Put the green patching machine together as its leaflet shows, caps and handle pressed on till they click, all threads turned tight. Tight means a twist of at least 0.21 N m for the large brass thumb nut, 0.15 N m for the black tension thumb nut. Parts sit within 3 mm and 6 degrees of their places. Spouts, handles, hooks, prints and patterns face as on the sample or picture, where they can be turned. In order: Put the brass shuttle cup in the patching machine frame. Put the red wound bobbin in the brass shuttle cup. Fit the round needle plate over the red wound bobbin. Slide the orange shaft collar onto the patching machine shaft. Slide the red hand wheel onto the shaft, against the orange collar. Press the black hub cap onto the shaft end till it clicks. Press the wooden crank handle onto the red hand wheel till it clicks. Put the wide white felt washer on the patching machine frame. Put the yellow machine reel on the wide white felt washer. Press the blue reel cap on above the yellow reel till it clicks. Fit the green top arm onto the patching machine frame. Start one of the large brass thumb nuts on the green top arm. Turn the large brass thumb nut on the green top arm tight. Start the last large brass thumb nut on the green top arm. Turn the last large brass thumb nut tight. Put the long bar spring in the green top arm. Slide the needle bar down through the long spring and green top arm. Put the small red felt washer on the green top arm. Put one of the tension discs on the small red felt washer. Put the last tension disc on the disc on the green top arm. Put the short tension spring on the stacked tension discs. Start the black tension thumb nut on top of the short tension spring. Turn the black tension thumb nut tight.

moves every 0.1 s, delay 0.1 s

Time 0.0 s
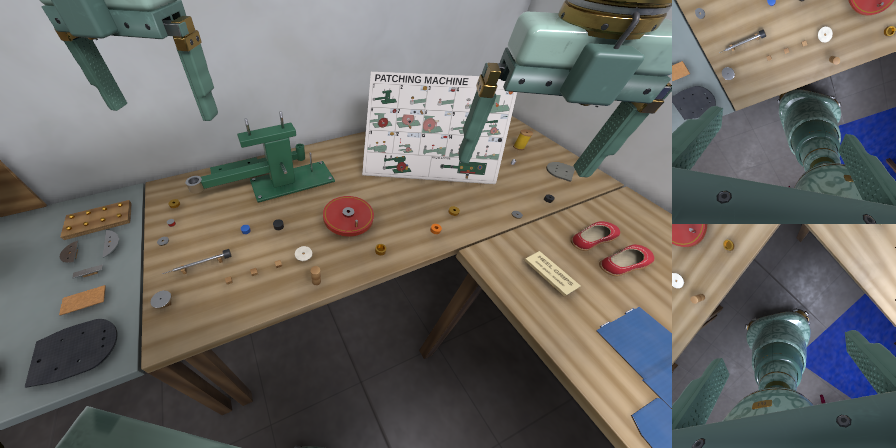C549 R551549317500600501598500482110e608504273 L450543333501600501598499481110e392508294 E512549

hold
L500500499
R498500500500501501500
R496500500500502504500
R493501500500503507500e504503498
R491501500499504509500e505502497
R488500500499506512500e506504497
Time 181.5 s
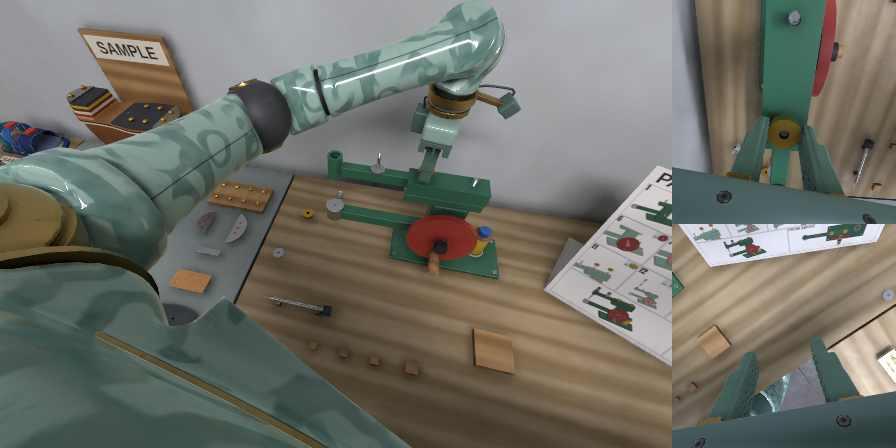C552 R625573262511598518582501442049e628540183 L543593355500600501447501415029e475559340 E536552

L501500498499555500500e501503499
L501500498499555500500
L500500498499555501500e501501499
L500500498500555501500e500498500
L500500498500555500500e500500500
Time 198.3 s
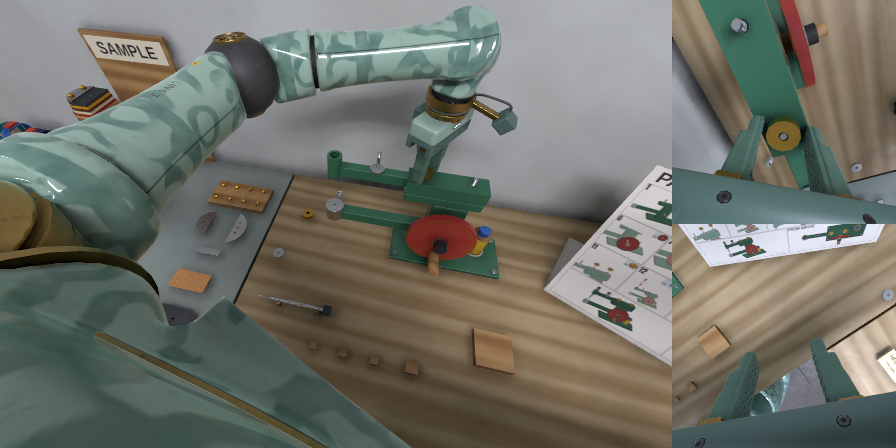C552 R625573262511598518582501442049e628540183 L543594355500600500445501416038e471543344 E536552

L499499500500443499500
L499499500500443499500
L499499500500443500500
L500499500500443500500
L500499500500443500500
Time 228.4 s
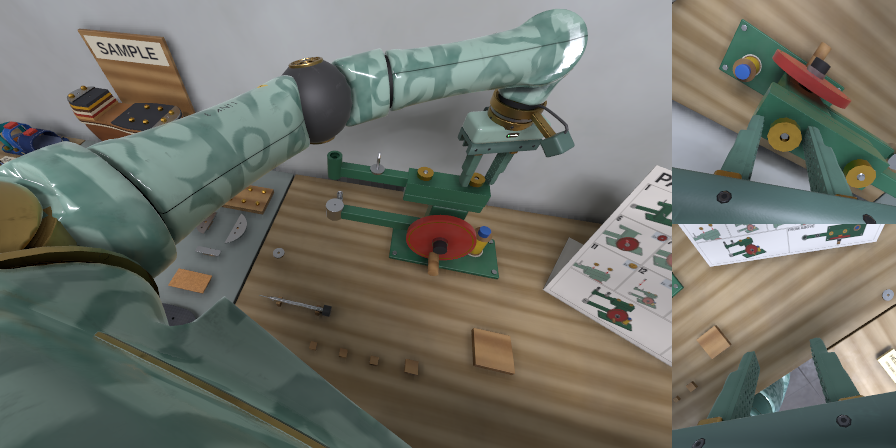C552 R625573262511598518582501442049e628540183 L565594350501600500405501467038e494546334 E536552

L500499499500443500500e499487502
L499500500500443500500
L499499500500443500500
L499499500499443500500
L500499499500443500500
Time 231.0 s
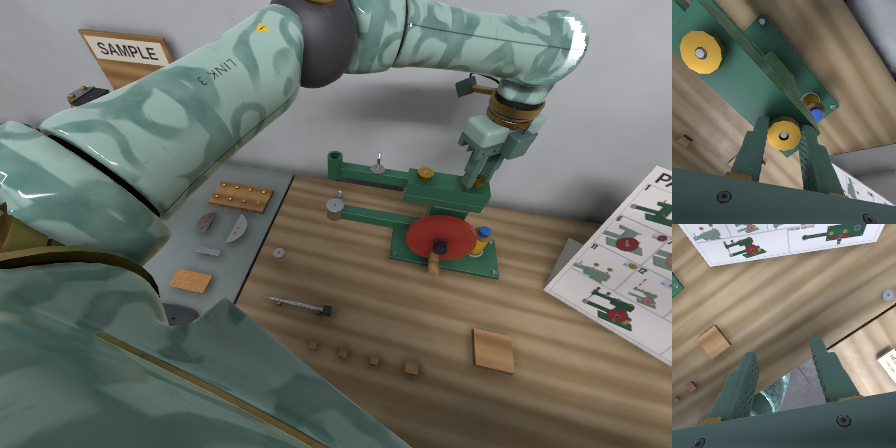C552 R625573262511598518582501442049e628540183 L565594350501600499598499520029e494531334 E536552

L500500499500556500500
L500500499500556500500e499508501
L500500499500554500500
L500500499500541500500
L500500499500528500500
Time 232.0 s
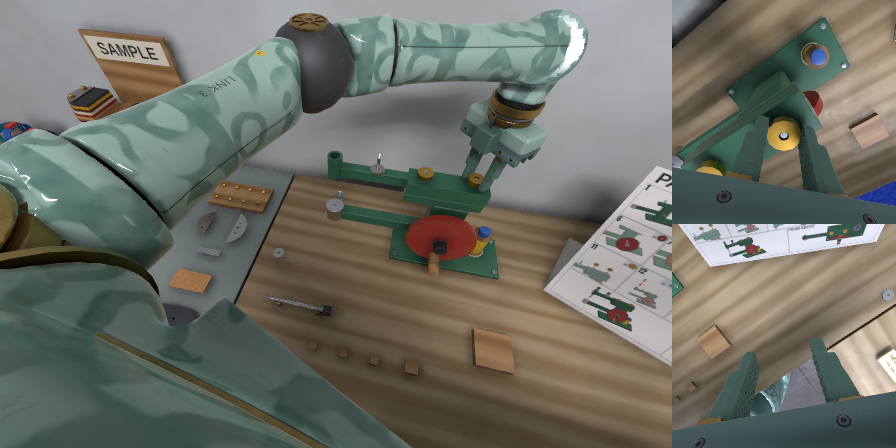C552 R625573262511598518582501442049e628540183 L565594350501600499544499410029e494538335 E536552

L500500499500547500500
L500500498500555500500
L500500498500556500500
L500500498500556500500
L500500498500557500500
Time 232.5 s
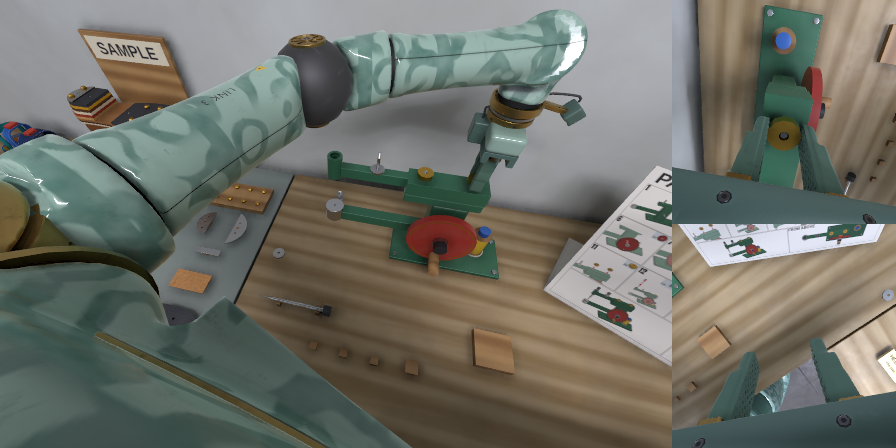C552 R625573262511598518582501442049e628540183 L565594350501600499453500412029e494543334 E536552

L500500498500557500500
L500500498500556499500
L501499498500556499500
L501499498500557500500
L501499498500557500500e501506498
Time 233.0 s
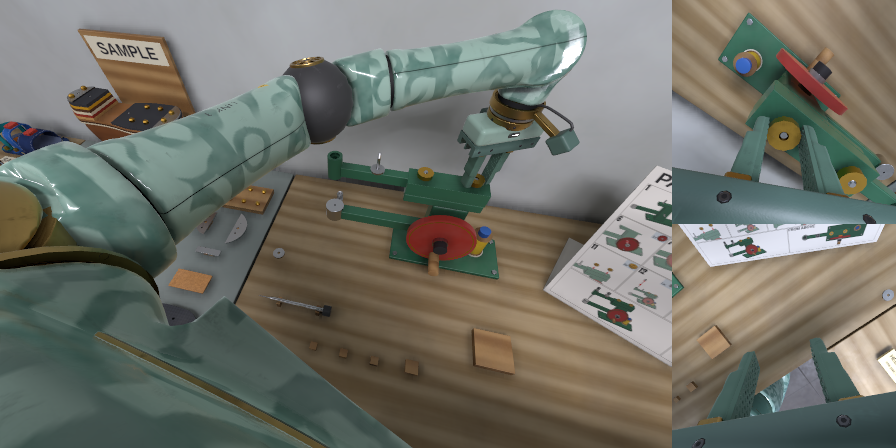C552 R625573262511598518582501442049e629540183 L565594350500600499400500496029e495548333 E536552

L501499498500556499500
L501499498500557499500
L501499498500557500500
L501499498500556500500
L501499498500557499500
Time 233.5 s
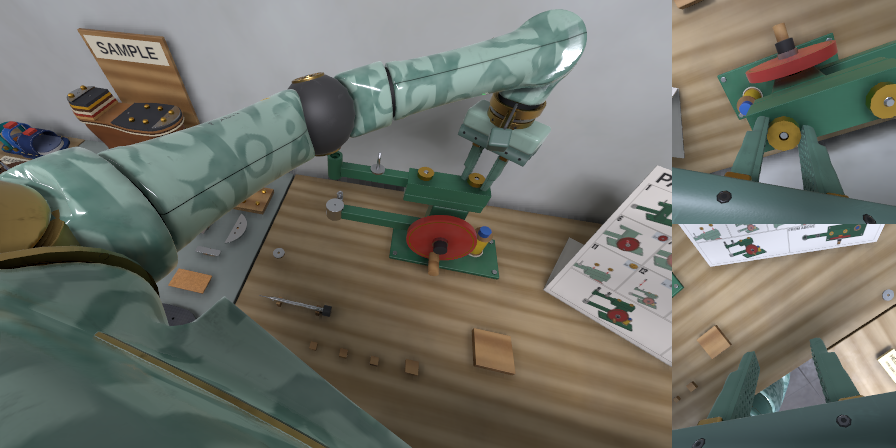C552 R625573262511598518582501442049e629540183 L565594350500600500444500583029e496552332 E536552

L501499498500557499500
L501499498500553500510
L502499498500533500500
L501500498500513500500
hold
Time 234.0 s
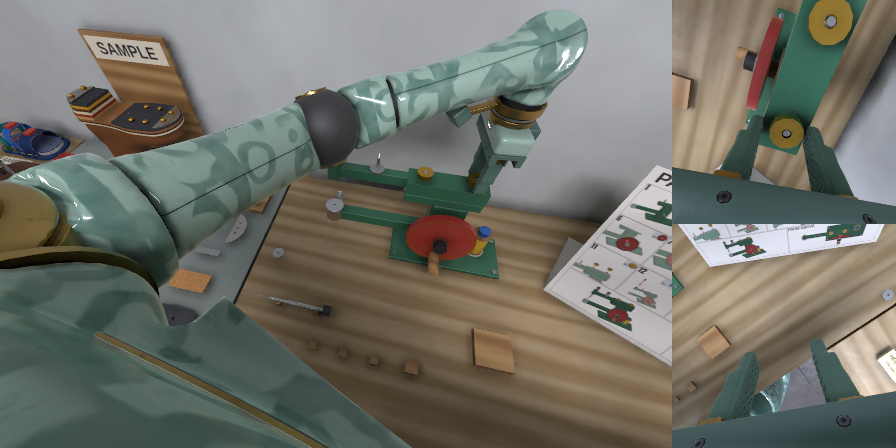C552 R625573262511598518582502442049e628540183 L565594350501600500513500599039e497555331 E536552

L499499500500496499500
L499499500500476499500
L499499500500455500500
L500499500500445500500
L499500500500443500500
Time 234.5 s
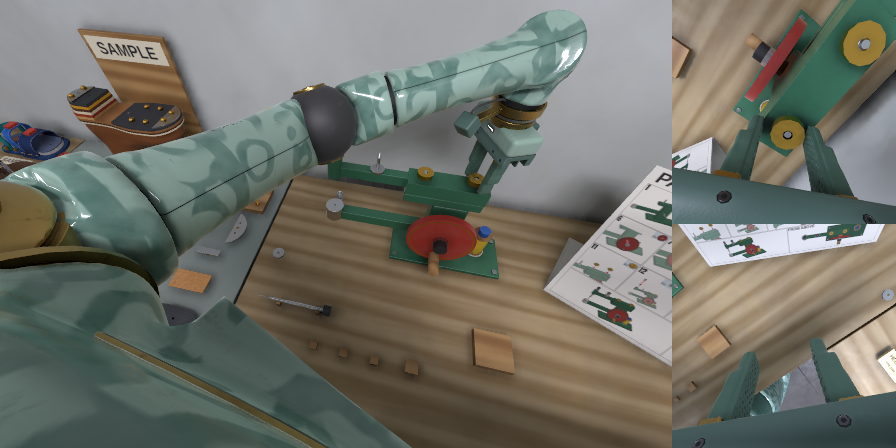C552 R625573262511598518582501442049e628540183 L565594350501600500461500592039e496553332 E536552

L499500500499443500500
L499499500499443500500
L500499500500443500500
L500499500500443500500
L499500500500443500500
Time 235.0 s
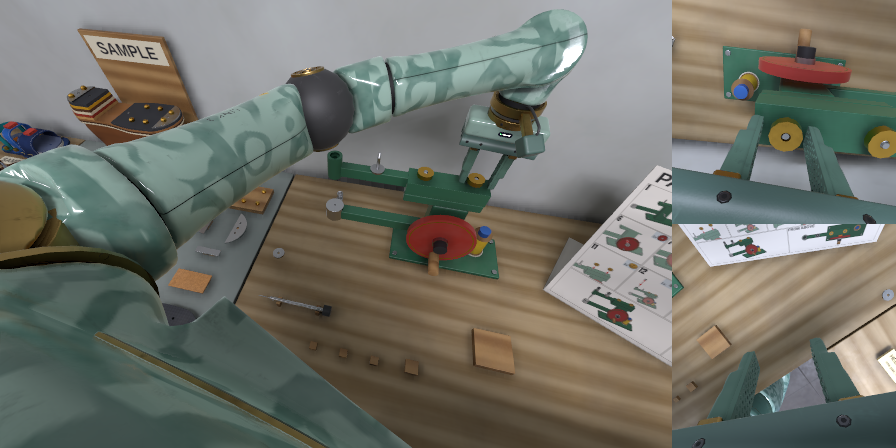C552 R625573262511598518582501442049e628540183 L565594350501600499401501512039e495549333 E536552

L499499500500443500500
L499500500500443500500e498488503
L500499500500443500500
L499499500500443500500
L500499499500443500500
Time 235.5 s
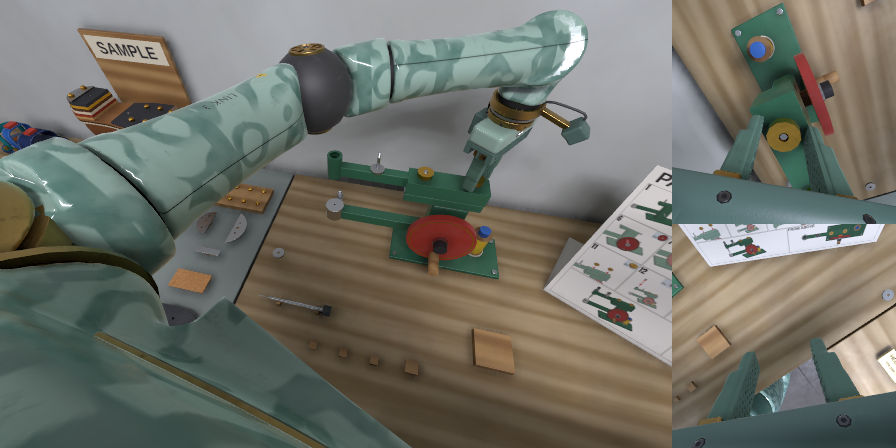C552 R625573262511598518582501442049e628540183 L565594350501600500439500420039e494543335 E536552

L499500500500443500500
L500499500500443499500
L499499500500443499500
L499499499499442500500
L499500500499443500500
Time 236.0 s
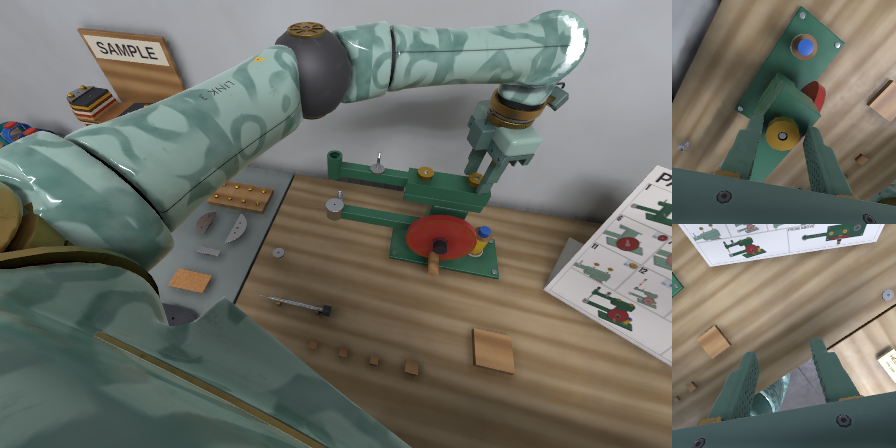C552 R625573262511598518582501442049e628540183 L565594350501600500539499408039e494539335 E536552

L500499500500443500500
L500500500500443500500e501485498
L500499500500443500500
L499499500500443500500
L499500500500443499500
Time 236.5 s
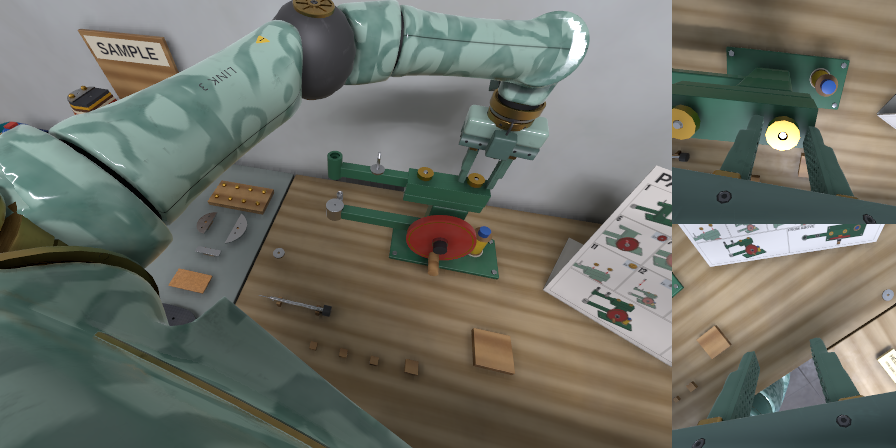C552 R625573262511598518582501442049e628540183 L565594350500600500599499487039e495533334 E536552

L499499500500443499500
L499499500500447500500
L499499499500467500500
L500499500500487500500
L500499500
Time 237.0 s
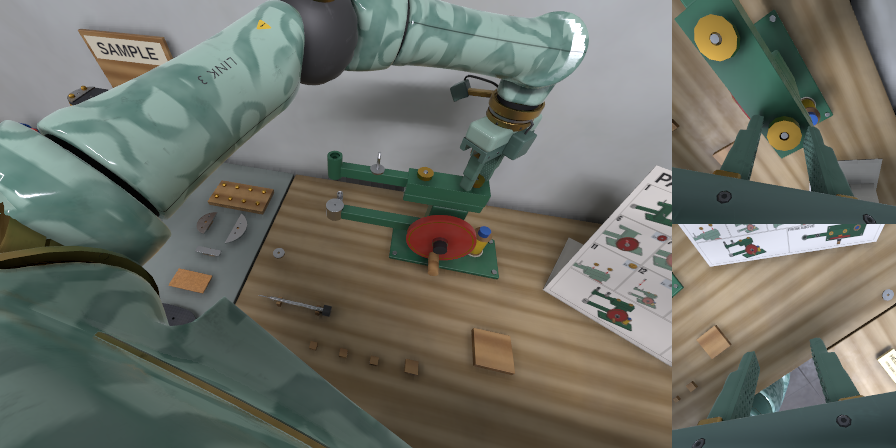C552 R625573262511598518582501442049e628540183 L565594350501600500583500556039e495529334 E536552

L499500500500500500461
hold
hold
hold
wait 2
L500500500500524500500
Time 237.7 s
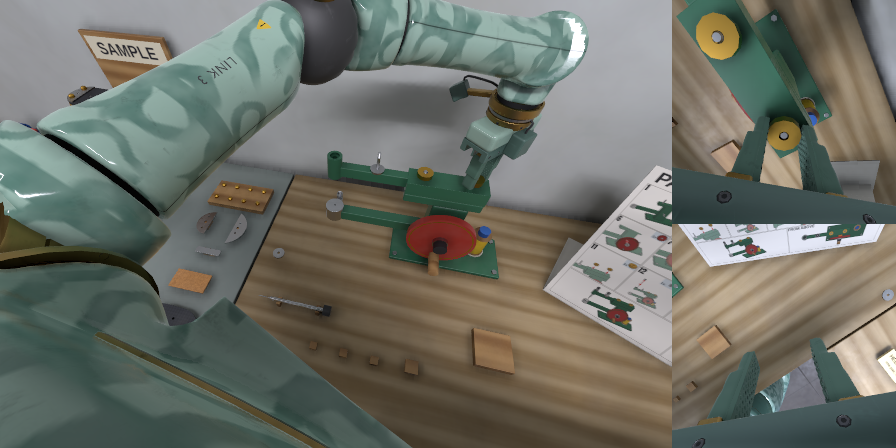C552 R625573262511598518582502442049e628540183 L565594350501600499583500556028e495529334 E536552

L500500499500547500500
L500500499500557500500
L500500499500557500500
L500500499500557500500
L500500499500557500500e499508501
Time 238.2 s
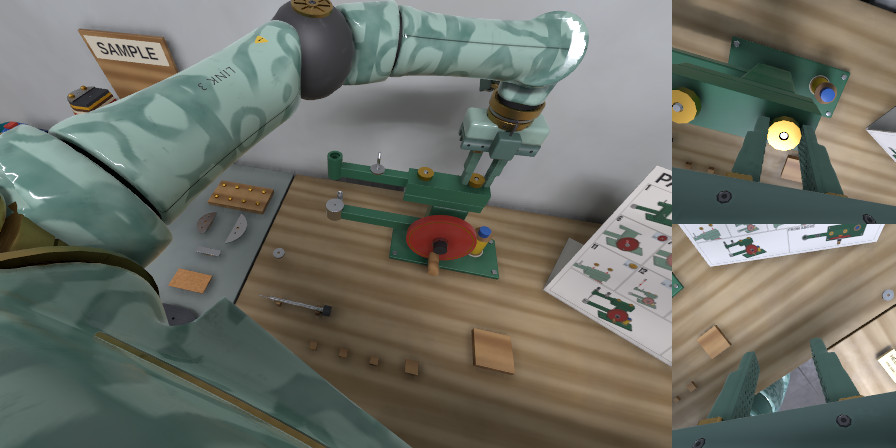C552 R625573262511598518582501442049e628540183 L565594350501600500593499464028e494535335 E536552

L500500499500557500500
L500500499500557500500
L500500499500557500500
L500500499500557500500
L500500499500557500500
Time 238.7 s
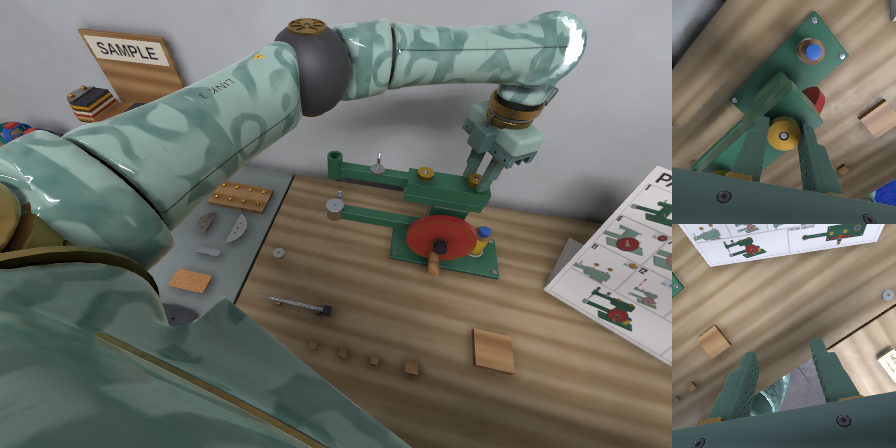C552 R625573262511598518582501442049e628540183 L565594350501600500517499401028e494540335 E536552

L500500498500557500500
L500500498500557500500
L500500498500558500500
L501500498500558500500
L501500498500557500500
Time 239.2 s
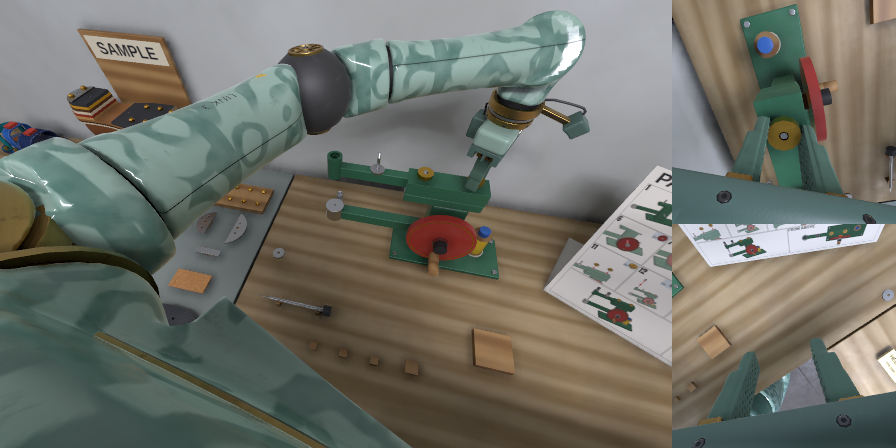C552 R625573262511598518582501442049e628540183 L565594350501600499423500436028e494545334 E536552

L501500498500557500500
L500500499501557500500
L500500499500557499500
L501500499500557500500
L501499499500558500500e501505498
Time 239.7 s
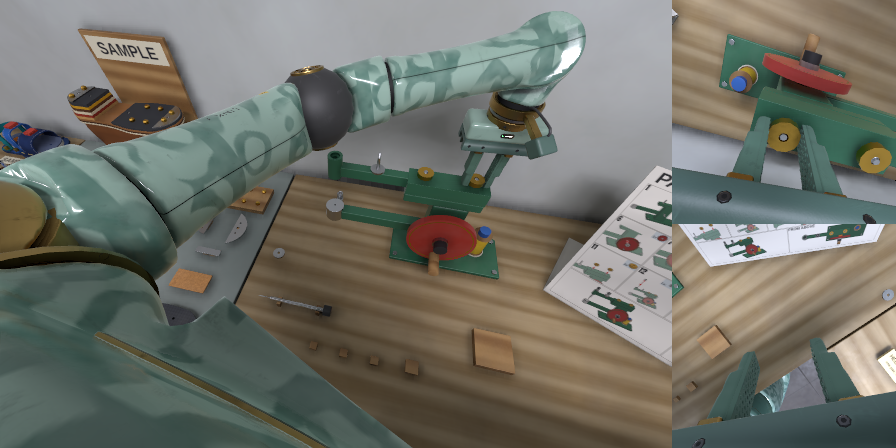C552 R625573262511598518582501442049e629540183 L565594350500600499406500534027e495550333 E536552

L502499499500558499500
L502499499500557499500
L502499499500557499500
L502499498500558499500
L503499498500553499511
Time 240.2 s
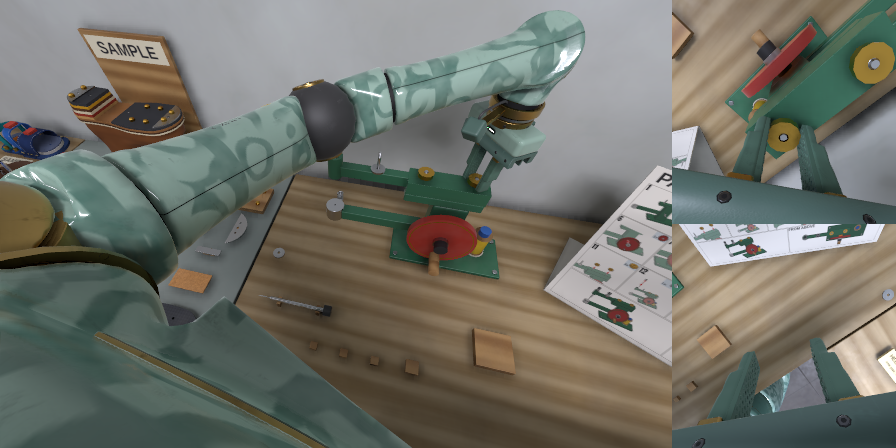C552 R625573262511598518582501442049e629540183 L564594350500600500483500599027e496554332 E536552

L503499498500534499500
hold
L500500499500502500500
L499500500500496500500
L499499500500477500500
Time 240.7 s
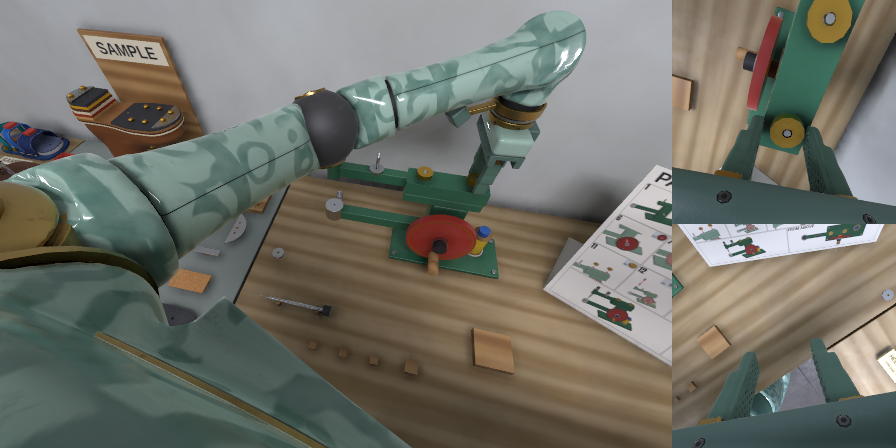C552 R625573262511598518582501442049e628540183 L565594350501600500511500599038e496555331 E536552

L500499500500455500500
L500499499500444500500
L499500500500443500500
L499499500500444500500
L499500500500443500500
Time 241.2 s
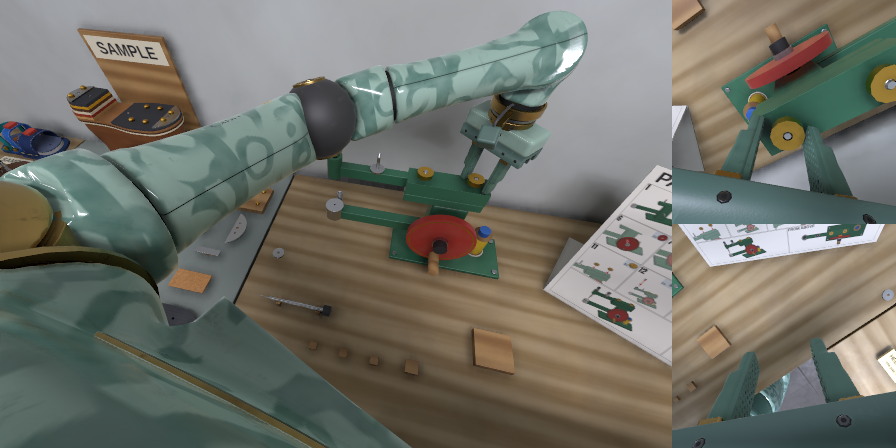C552 R625573262511598518582501442049e628540183 L565594350501600500427501568038e496551333 E536552

L499500500500443500500
L499499500500443500500
L499499500500443499500
L500499500500443499500
L499500500500443500500
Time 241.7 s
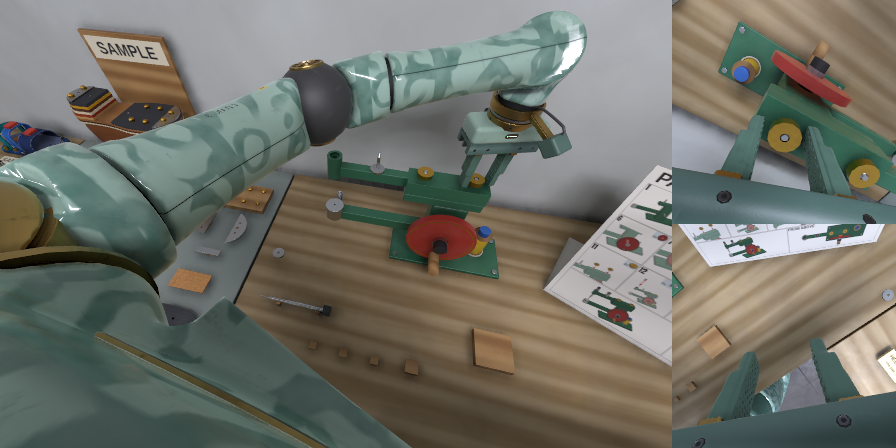C552 R625573262511598518582501442049e628540183 L565594350501600500404501471038e494547334 E536552

L499500500499443500500e499488502
L500499500499443500500
L500499500500443500500
L499500499500443500500
L499499499500443500500
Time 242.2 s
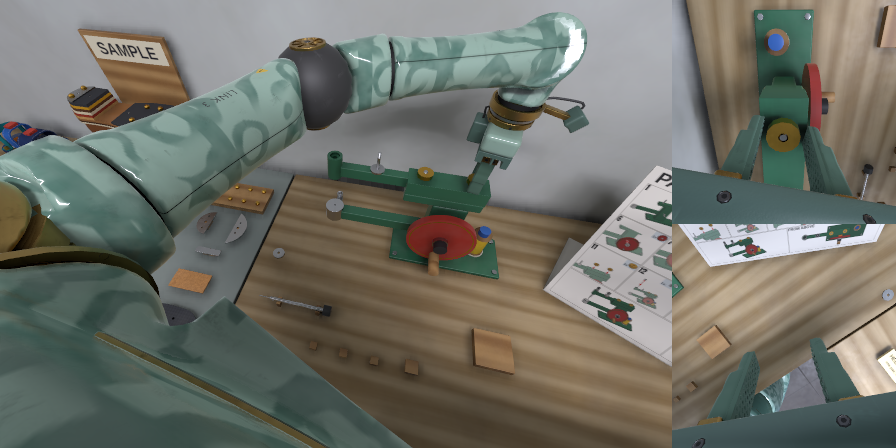C552 R625573262511598518582501442049e628540183 L565595350501600500477500403038e494542335 E536552

L499499500500443500500
L500499500500443500500
L500500500500442499500
L500499500500443499500
L499499500499443500500e500487499
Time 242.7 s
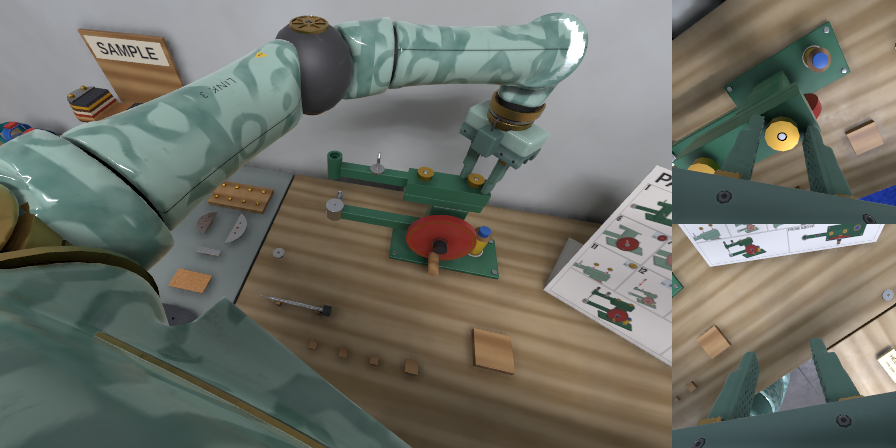C552 R625573262511598518582501442049e628540183 L565595350501600500573499431038e494537335 E536552

L499499500499443500500
L499499500500443500500
L499500500500443500500
L499500500500443500500
L499499500500447499500
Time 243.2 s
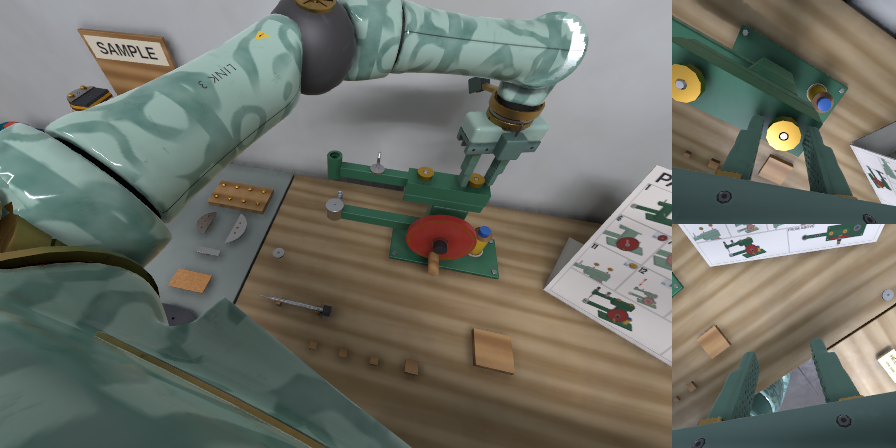C552 R625573262511598518582501442049e628540183 L565595350501600499596500529038e495531334 E536552

L500499500500467499500
L500499500500487500500
hold
L499499499500500500462
hold
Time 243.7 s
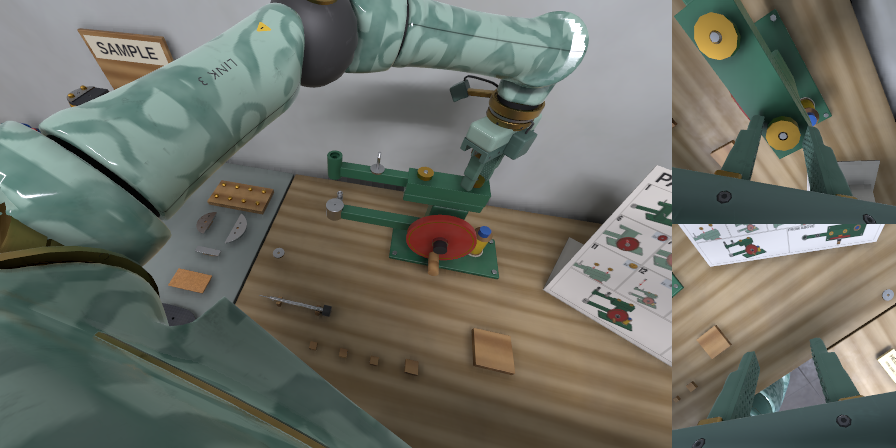C552 R625573262511598518582501442049e628540183 L565594350501600500583500556028e495530334 E536552

hold
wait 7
L499500499500523500500
L499500499500547500500e498506502
L499500499500557500500
L499500499500557500500
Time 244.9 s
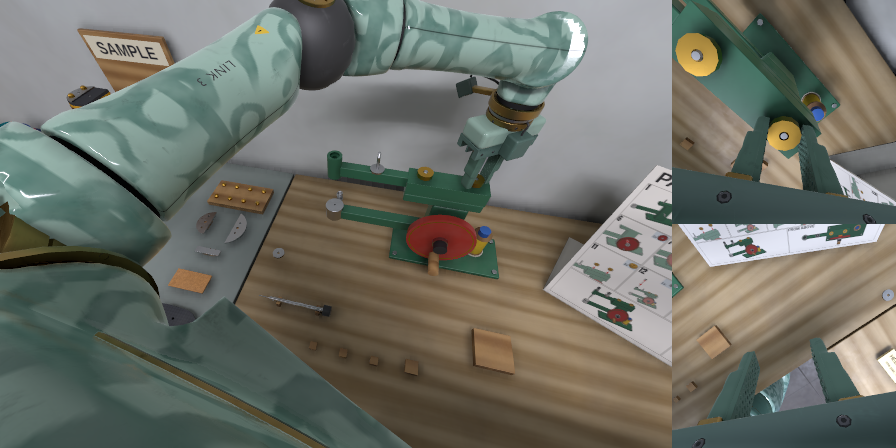C552 R625573262511598518582501442049e628540183 L565594350501600500599499516028e494532334 E536552

L499500499500557500500
L499500499500557500500
L499500498500557500500
L500500498500557500500
L500500498500558500500
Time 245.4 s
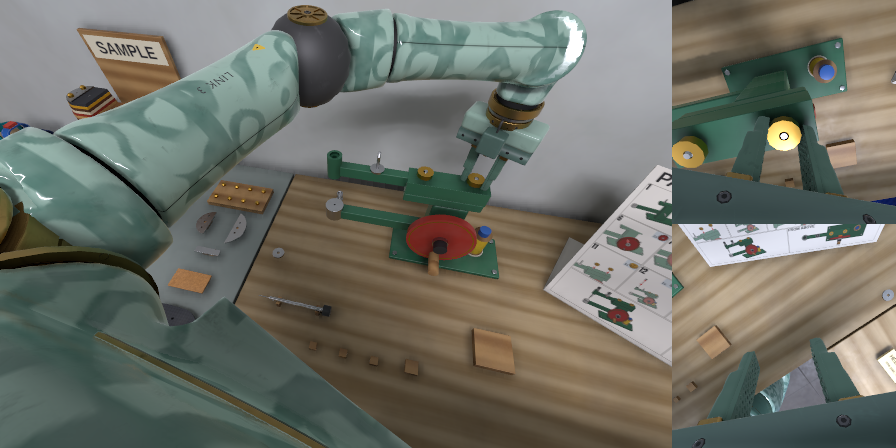C552 R625573262511598518582501442049e628540183 L565594350501600500563499423028e493538335 E536552

L500500498500557500500
L500500498500557500500
L500500498501557500500e501507499
L500500498501557500500
L500500498500558500500
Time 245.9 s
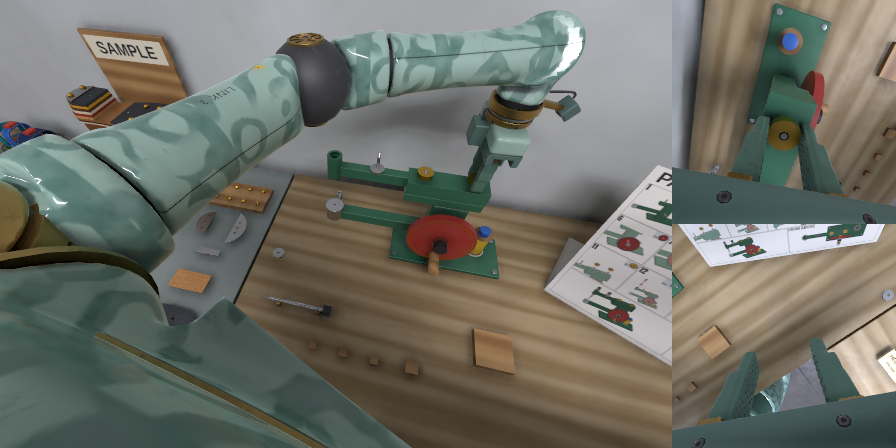C552 R625573262511598518582501442049e628540182 L565595350501600499465500406028e494543335 E536552

L500500498500557500500
L500500498500557500500
L500500497500557500500
L500500497500557500500
L500500497500557500500
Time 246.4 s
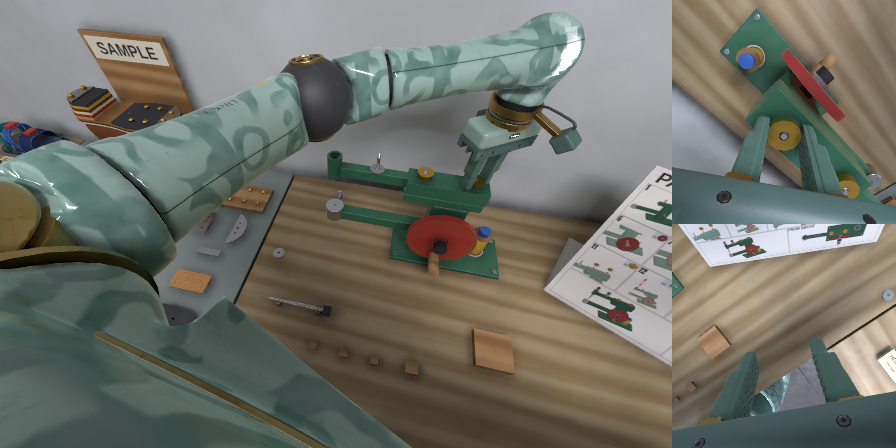C552 R625573262511598518582501442049e628540183 L565595350501600500401501483028e494548334 E536552

L500500497500558500500
L500499497500558500500
L500499497500557500500
L500499497500557500500
L500499497500557500500
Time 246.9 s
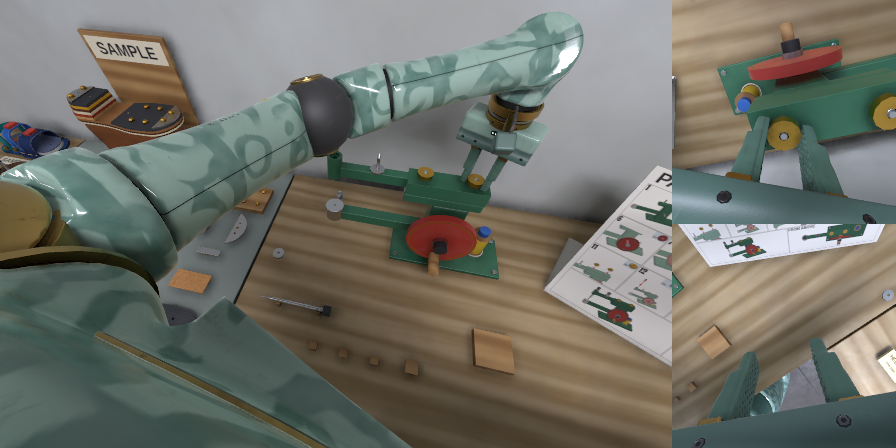C552 R625573262511598518582501442049e628540182 L564595350501600500436501577028e495553332 E536552

L501499497500558500500
L501499497500554500510
L501499497500534500500
L500500498500509500500
L499500500500479500500
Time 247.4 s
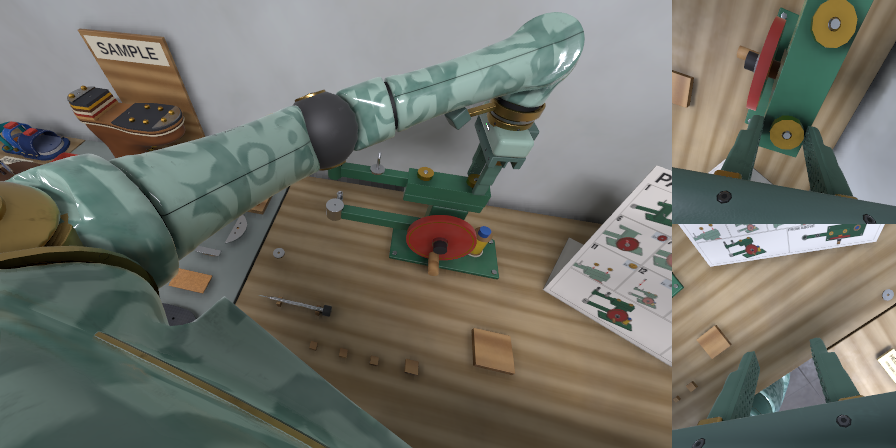C552 R625573262511598518582502442049e628540183 L565595350501600499512501599038e496556331 E536552

L499500500500456500500
L500499500500445500500
L500499500500443500500
L499499500500442500500
L499499500500443500500
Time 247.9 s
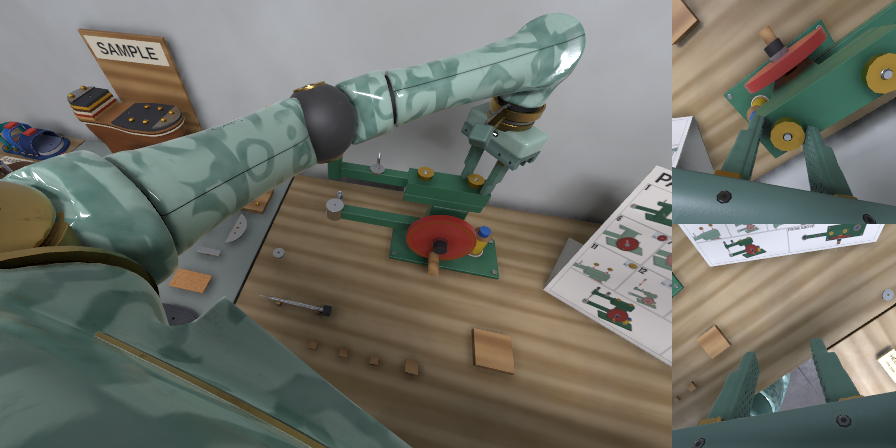C552 R625573262511598518582501442049e628540183 L565595350501600499435501576038e495552333 E536552

L499500500500443500500
L500500500500443500500
L500499500500443500500e497489503
L499499500500443500500
L499499500500443500500
